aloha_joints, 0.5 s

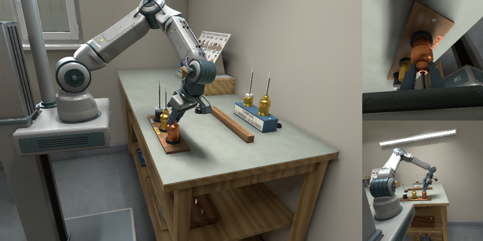R joints -14 53 -64 110 47 86 -20, 401 -160 97, -28 42 -86, -82 -57 -1, 24. Torso joints 551. Base. Camera 215 -931 432, 25 89 -39, 97 -26 2
[-0.236, 0.918, -1.122, 1.925, 0.814, 1.507, -0.342, 0.22, 0.551, 0.000, 0.000, 0.000]

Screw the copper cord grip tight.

[-0.210, 0.898, -1.212, 2.123, 1.144, 1.507, 0.095, 0.12, 0.551, 0.000, 0.000, 0.000]
